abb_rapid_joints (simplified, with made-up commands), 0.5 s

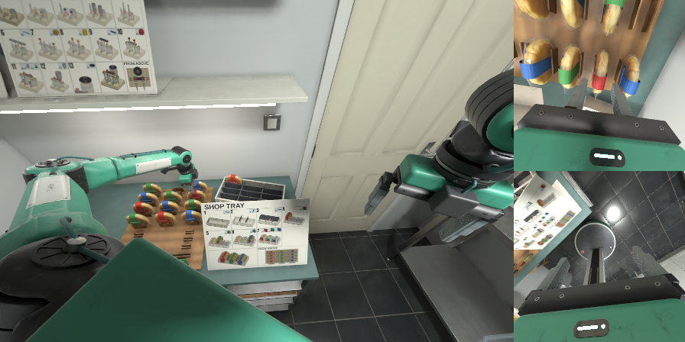R joints 108 41 -81 126 -66 98 -92, 403 -131 525, 0 0 -100, 0 -100 0, 110. L joints 48 72 -71 80 81 -67 -52, 522 599 128, 0 0 -100, 87 50 0, 41. Torso joints 871. Base. Head 26 43. Camera 129 38 808, 66 32 -68, 44 -90 0
T_ROB_R: MoveAbsJ [108.3,40.9,-81.1,126.2,-66.4,98.2,-91.9], v10, fine, tool0;
T_ROB_R: g_MoveTo 110.0;
T_ROB_L: MoveAbsJ [48.2,72.3,-70.8,80.5,81.1,-67.4,-52.2], v10, fine, tool0;
T_ROB_L: g_MoveTo 40.9;
Set_torso [871.4];
Set_base [0.0,0.0,0.0];
Set_head [26.1,43.0];

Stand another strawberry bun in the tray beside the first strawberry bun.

T_ROB_R: MoveAbsJ [108.3,40.9,-81.0,126.3,-66.3,98.2,-91.8], v10, fine, tool0;
T_ROB_L: MoveAbsJ [45.0,68.9,-71.4,75.9,80.3,-63.1,-53.3], v100, fine, tool0;
T_ROB_L: g_MoveTo 39.2;
Set_base [0.1,0.0,0.0];
Set_head [26.0,42.9];
